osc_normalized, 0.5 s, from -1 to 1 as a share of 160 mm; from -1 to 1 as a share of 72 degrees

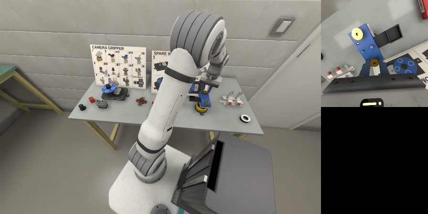R -52 -518 119, 0 -1 -100, 100 0 0, 25. Base. Head -62 52. Camera -42 83 632, 29 -54 -79, -88 -47 0

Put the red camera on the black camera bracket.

[-0.002, -0.001, 0.005, -0.001, 0.001, 0.160, 0.37, 0.000, 0.000, 0.000, 0.000, 0.000]
